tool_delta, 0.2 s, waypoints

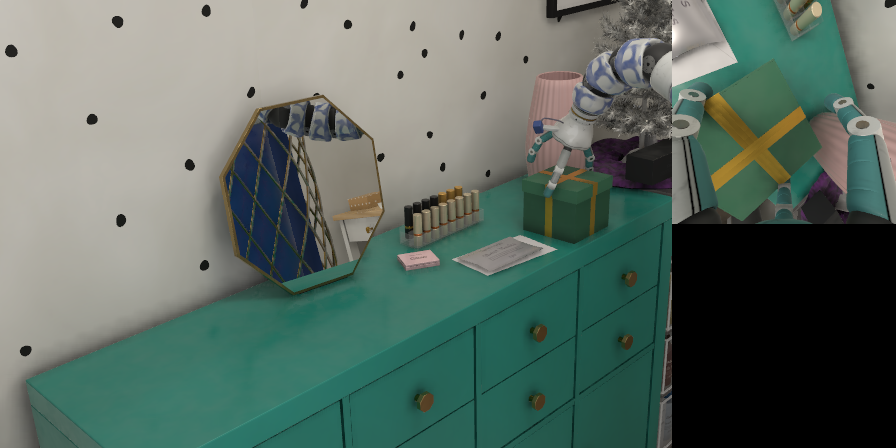R 445 632 1872, -31 89 33, 33 -23 92, 142, tips 0 -89 142, 52 30 152, -76 44 143. Camera 759, -2 36 93, 100 7 0

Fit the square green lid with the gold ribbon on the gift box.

R500500500499500500484t504516506i501501500m514480507
